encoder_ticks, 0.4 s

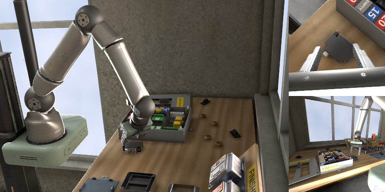R joints -8 34 -14 121 35 61 9, 379 69 61, -41 43 -81, 68 73 5, 64. Torso joints 550. Camera 779 -1079 703, -26 90 -36, 97 25 -7
1955,2432,1890,3425,2451,2743,2155,64,550

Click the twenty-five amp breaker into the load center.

2082,2437,1883,3527,2711,2754,2139,64,550
